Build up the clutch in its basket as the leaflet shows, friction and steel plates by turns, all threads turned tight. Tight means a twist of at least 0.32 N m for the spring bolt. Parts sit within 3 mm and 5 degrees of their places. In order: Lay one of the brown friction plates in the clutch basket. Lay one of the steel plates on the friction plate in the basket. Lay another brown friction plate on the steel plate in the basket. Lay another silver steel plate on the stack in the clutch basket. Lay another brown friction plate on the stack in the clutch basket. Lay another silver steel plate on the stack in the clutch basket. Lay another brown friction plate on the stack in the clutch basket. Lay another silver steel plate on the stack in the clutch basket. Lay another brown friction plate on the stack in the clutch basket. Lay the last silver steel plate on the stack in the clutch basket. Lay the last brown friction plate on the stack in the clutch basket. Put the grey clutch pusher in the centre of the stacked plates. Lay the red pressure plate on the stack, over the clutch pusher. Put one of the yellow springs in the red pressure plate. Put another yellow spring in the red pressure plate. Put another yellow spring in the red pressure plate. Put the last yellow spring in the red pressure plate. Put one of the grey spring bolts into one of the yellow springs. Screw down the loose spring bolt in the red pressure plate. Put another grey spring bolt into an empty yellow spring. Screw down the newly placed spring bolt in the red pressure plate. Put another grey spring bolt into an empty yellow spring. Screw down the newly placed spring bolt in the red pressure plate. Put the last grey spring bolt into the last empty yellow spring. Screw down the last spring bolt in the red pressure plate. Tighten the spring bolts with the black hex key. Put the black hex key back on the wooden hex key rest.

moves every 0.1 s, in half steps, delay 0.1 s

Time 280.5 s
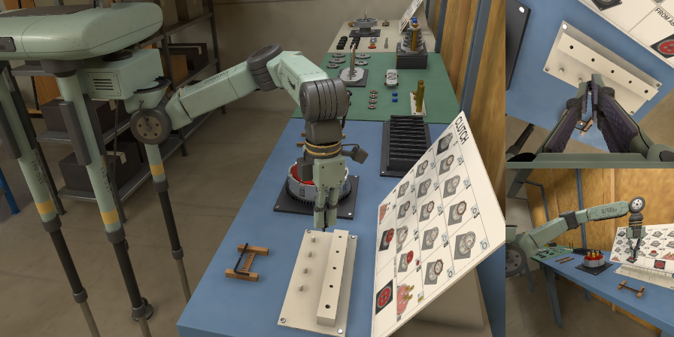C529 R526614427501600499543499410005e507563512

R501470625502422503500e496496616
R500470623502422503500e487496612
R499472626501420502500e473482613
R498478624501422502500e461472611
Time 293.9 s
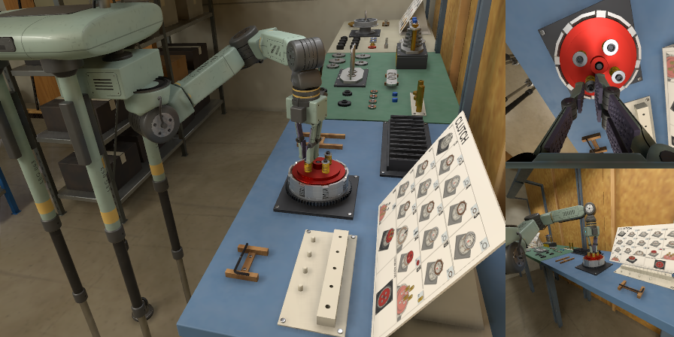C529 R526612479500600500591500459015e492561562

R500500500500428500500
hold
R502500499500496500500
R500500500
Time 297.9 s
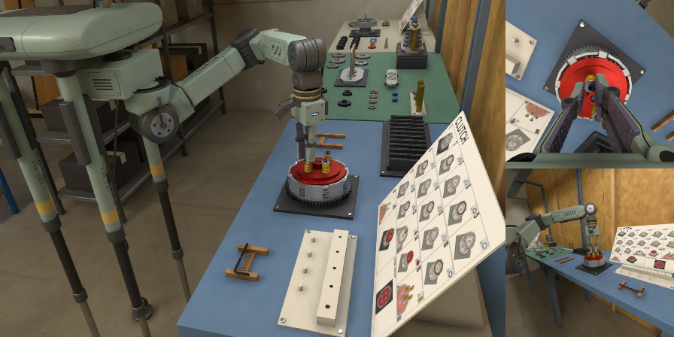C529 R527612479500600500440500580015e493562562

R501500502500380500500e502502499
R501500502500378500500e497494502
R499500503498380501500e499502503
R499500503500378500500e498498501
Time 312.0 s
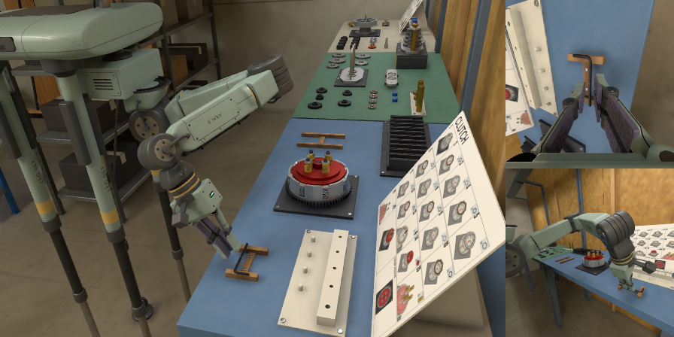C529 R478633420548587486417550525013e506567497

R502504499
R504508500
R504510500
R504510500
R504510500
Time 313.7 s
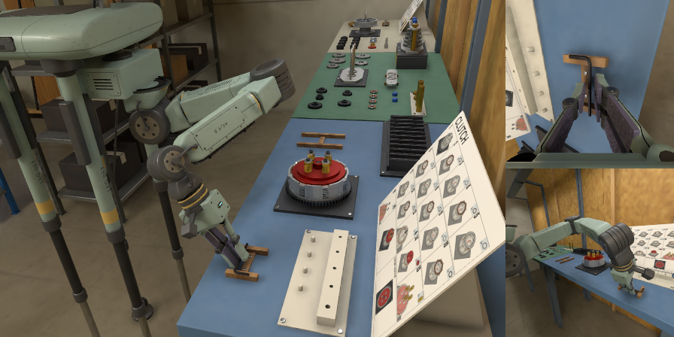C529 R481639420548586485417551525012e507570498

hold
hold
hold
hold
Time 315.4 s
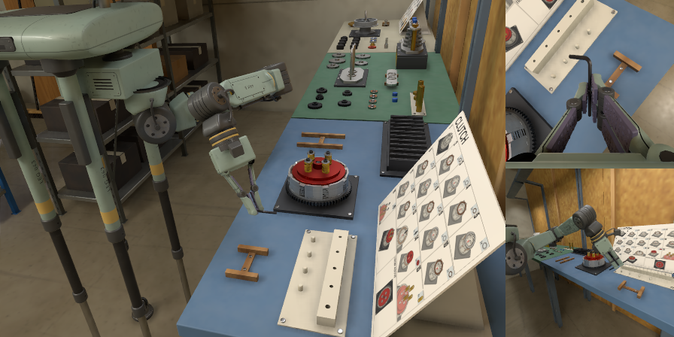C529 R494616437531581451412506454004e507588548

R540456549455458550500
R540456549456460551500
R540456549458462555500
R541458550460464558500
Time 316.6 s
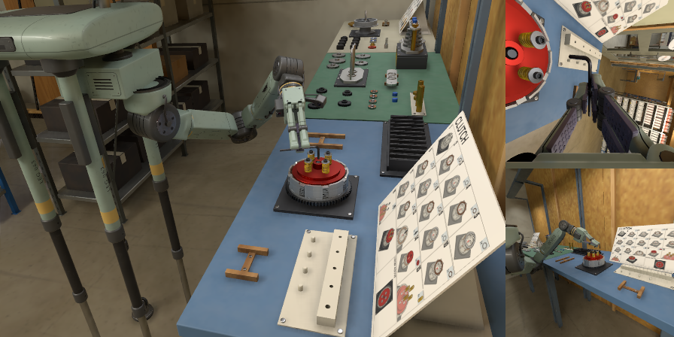C529 R523602474503549413501413451004e479634578

R523510528
R511508510
hold
R500502500
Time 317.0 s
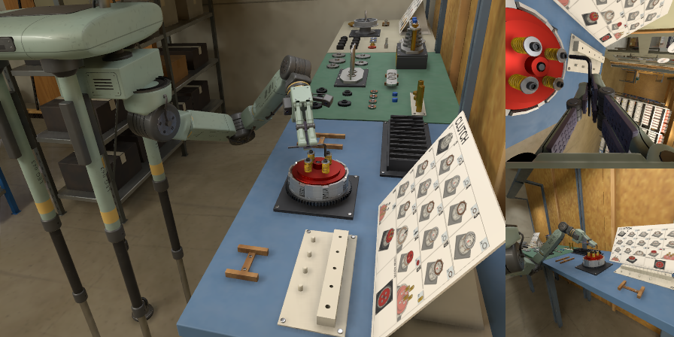C529 R526604478503550413501413450004e478635578

hold
hold
R501504502500504500500
R501510502499506498500
R501512502499508498500
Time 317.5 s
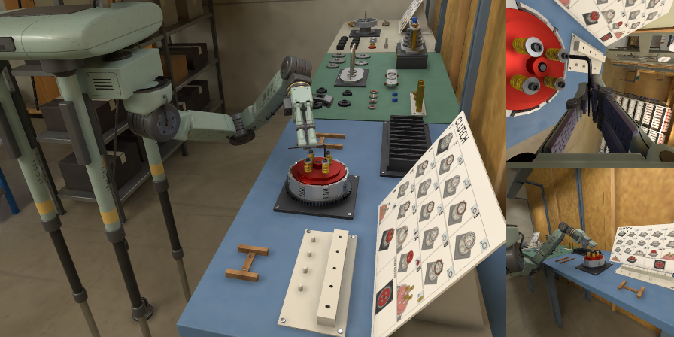C529 R526605478501550413500413450004e477636578

R501510502500506500500
R501508502500506500500
R500506504500508500500
hold
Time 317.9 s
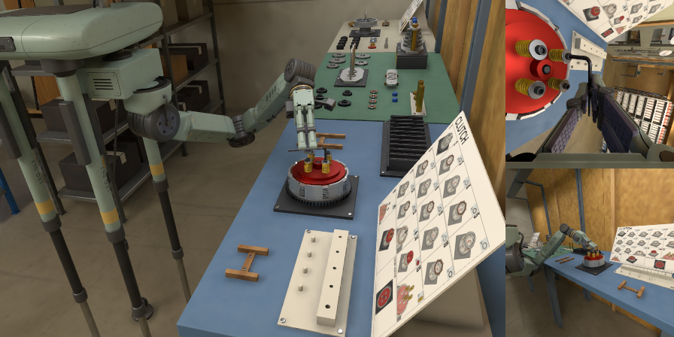C529 R526607479496549413497413451004e478637577

R501502502
R500500500
hold
R501500502502502499500
R503500505500512500500
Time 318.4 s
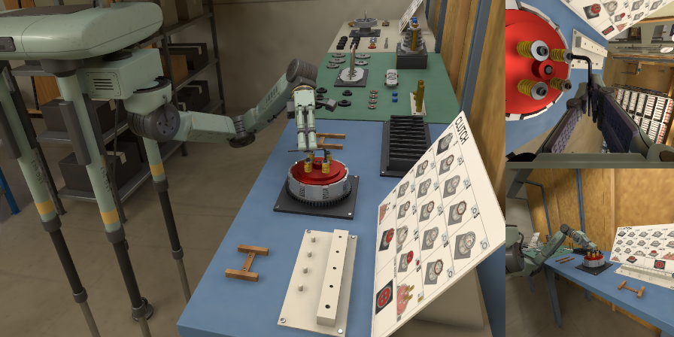C529 R526607479495550413496413450004e478637577

R503500510500524500500
R505500513500530500500
R507500512502532499500
R507500512502530499500
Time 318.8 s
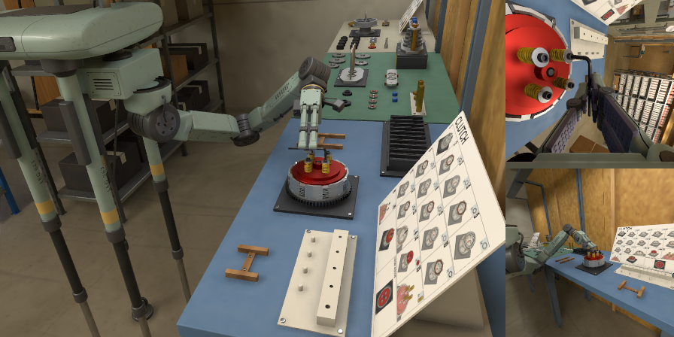C529 R527607481477549416486413453004e483634573

R508500514502530499500
R511500515500532500500
R511500515502530499500
R509500511501520497500
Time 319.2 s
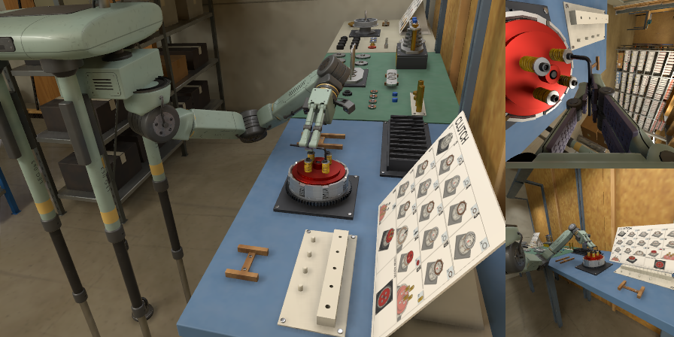C529 R528607483459549423477413457004e490629569

hold
hold
R500500500502490499500
R497498495500480500500
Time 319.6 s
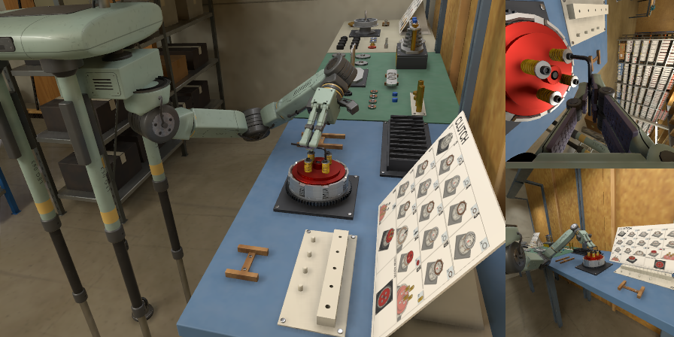C529 R528607483458550424476413457004e491628568

R497498495499476498500
R497496495499480498500
R499492498500488500500
R500488500
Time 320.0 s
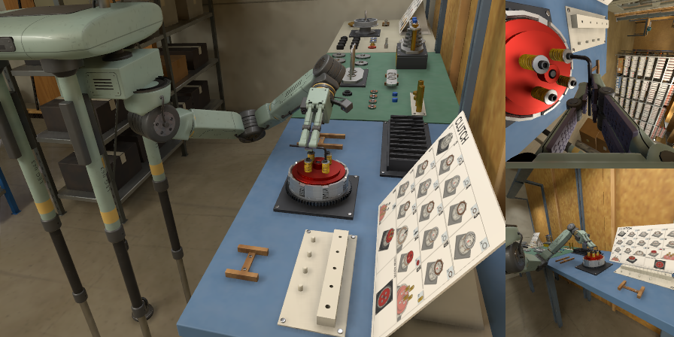C529 R528606482469550419481413454004e487630572

R500488500500498500500
R498488501500496500500
R492490507500490500500
R486490513500484500500
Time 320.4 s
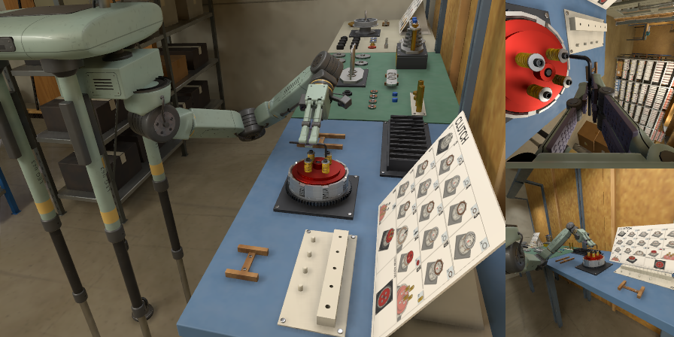C529 R527604483473550418484413453004e486630573

R481492518500474500500
R476496523500466500500
R474500527498464501500
R476500526498466501500
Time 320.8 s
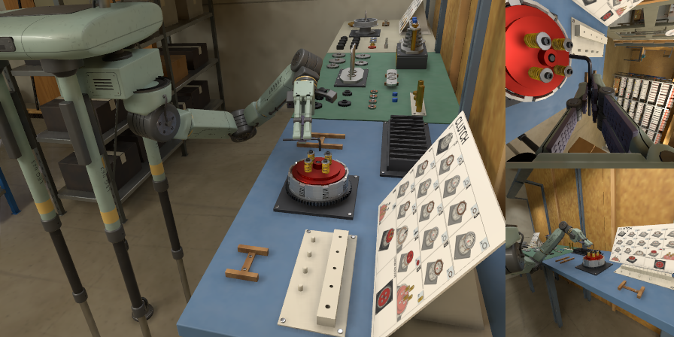C529 R522603487491550414494413450004e476634581

R478502522500470500500
R482506517500476500500
R490506511500486500500
R497506506
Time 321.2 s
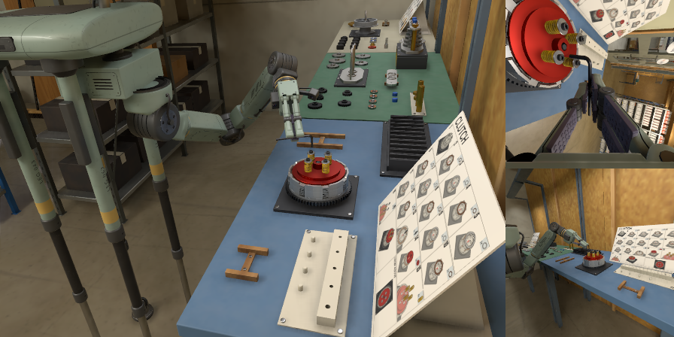C529 R518604491506550413503413450004e466638585

R499504503
R500502500500500500500
hold
hold
R500504500501502502500
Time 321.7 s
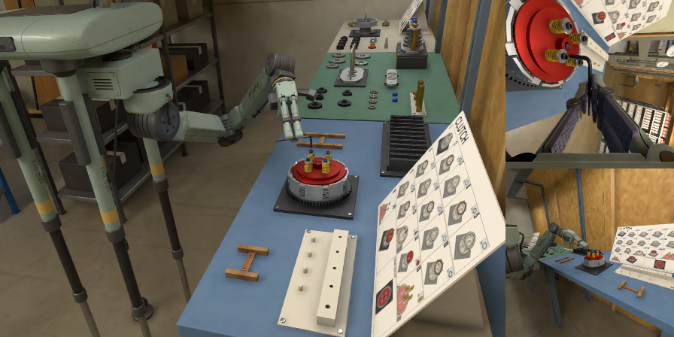C529 R518604491507550414503413450004e466638585

R500508500502504503500
R501510502502506503500
R501510502501506502500
R501508502500508500500
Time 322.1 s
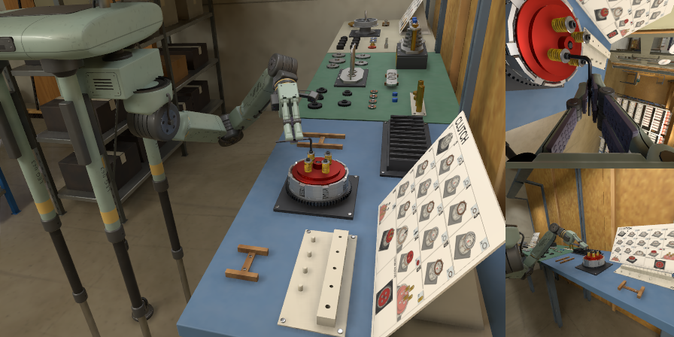C529 R519606492503551414503414449004e467639585

R499506503500508500500
hold
hold
R500502500
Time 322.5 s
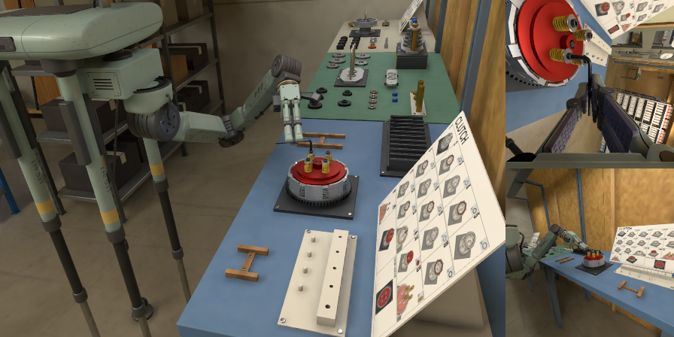C529 R518607492500551414501414449004e467639584

hold
R501500502500502500500
R503500505500514500500
R503500510500526500500
R504500511501530502500
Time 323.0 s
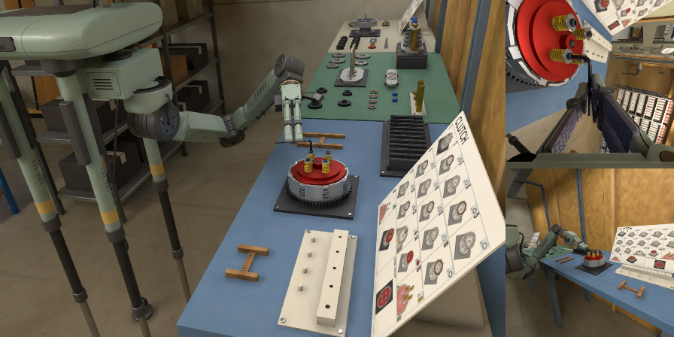C529 R519607493489550414495414450004e470638583

R505500513502530499500
R505500513502532499500
R508500514500532500500
R508500514500532500500
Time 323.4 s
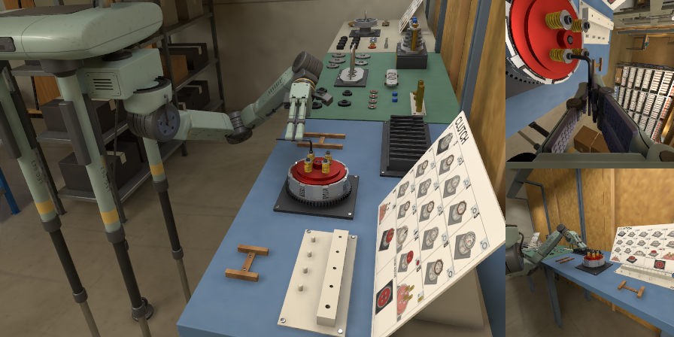C529 R520607495472550418485414452004e477634580

R508500514502530499500
R506500510502518499500e519476496
hold
hold
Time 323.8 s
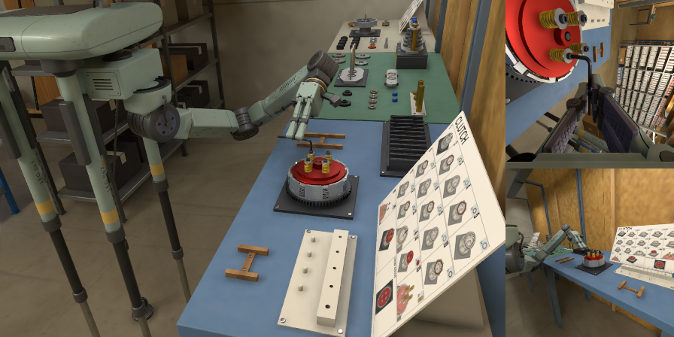C529 R521607496460550423478414455004e481630578

R500500500502490499500
R497500495502480499500
R496498493500478500500
R497496495500480500500
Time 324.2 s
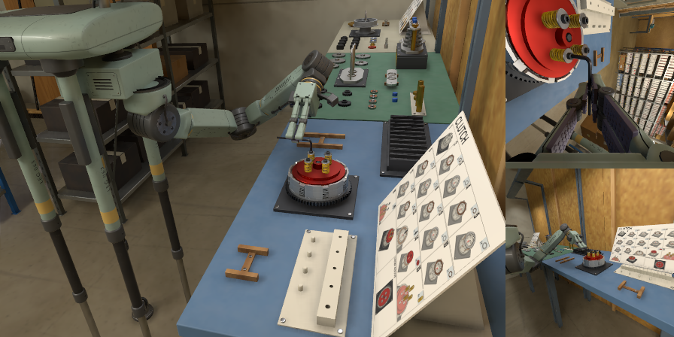C529 R520607496469551420483414452004e478632580

R498492497
R499488498
R500488500500498500500
R502488499500496500500
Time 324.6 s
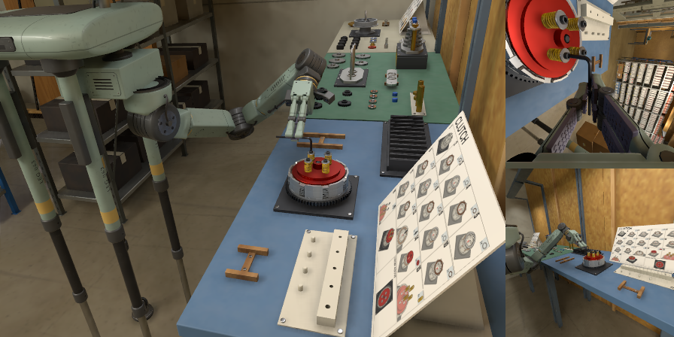C529 R520605495473551418485414451004e477631581

R506490494498490501500
R512490488498482501500
R519494484499472498500
R523496480499466498500
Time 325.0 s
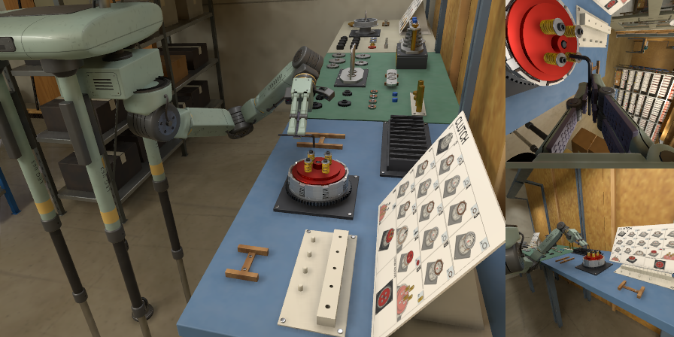C529 R522603493483551416492414450004e475631583

R524498477500462500500
R524500477500462500500
R521502481500466500500
R517504485497474499500
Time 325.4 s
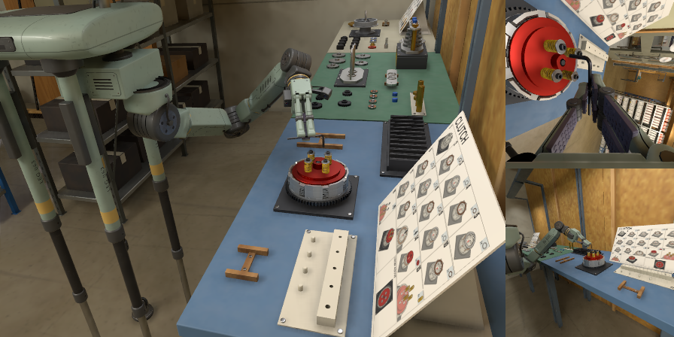C529 R527603488506551414505414449004e472631585

R511506491499484498500
R507506496500492500500
R502504499
R500502500500498500500
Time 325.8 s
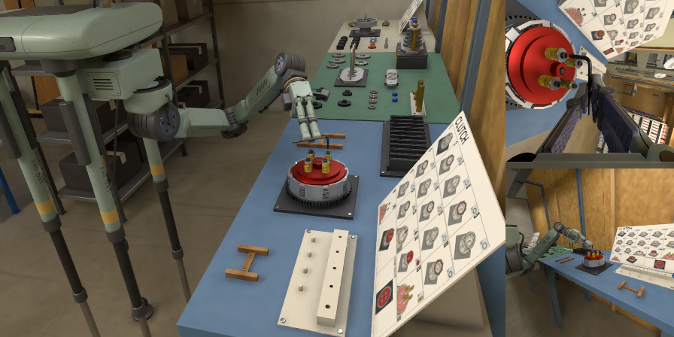C529 R529604487513551415509414450004e471632586

R500500500
hold
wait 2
R498504501500504500500
R499510503500506500500
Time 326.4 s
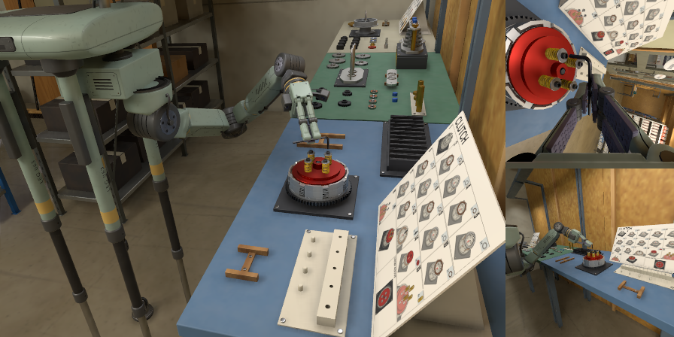C529 R529604487513551415509414450004e470632586

R501512502500506500500
R501510502500506500500
R499508503502508499500
R500506504500508500500
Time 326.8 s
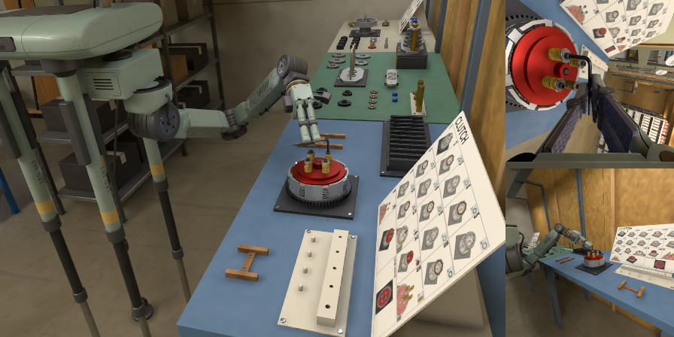C529 R529606488509551414506414450004e471633585

R501504502500506500500
hold
R500500500
hold
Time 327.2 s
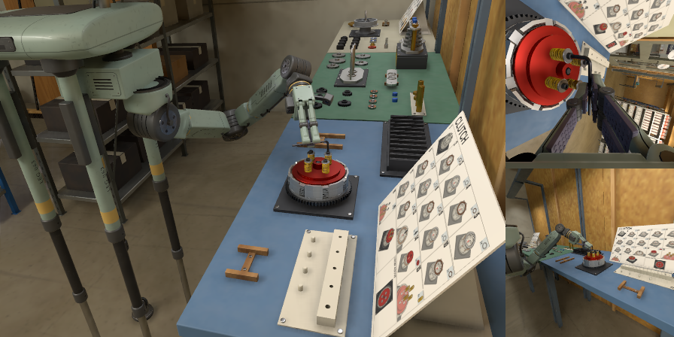C529 R529607488506551414504414449004e471634584

R501500502500502500500
R501500506500512500500
R502500511500524500500
R504498514500530500500
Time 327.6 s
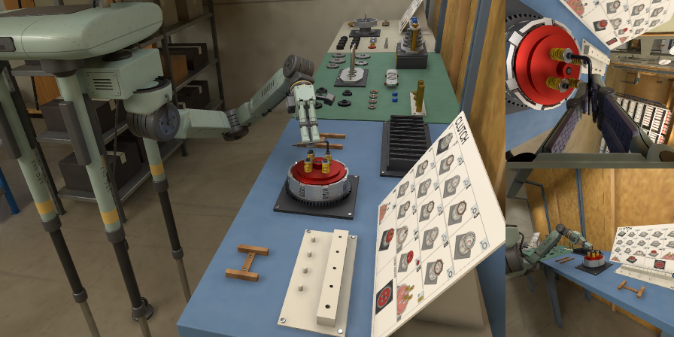C529 R529607489495550414498414450004e473633583

R505498513502530499500
R505500513502530499500
R506500515502530499500
R506500515502532499500
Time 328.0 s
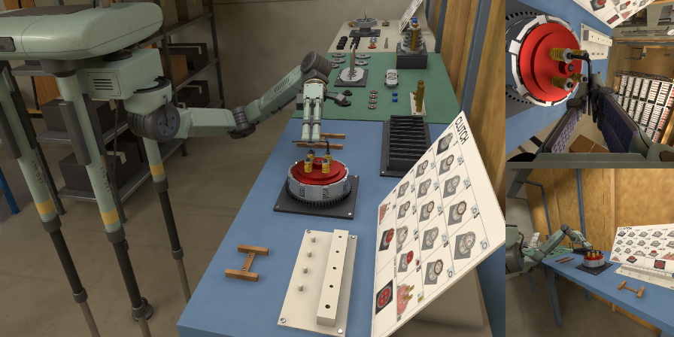C529 R530607491478551417489414451004e480629579

R508500514502530499500
R506500510501518497500
R504500507501506497500
hold
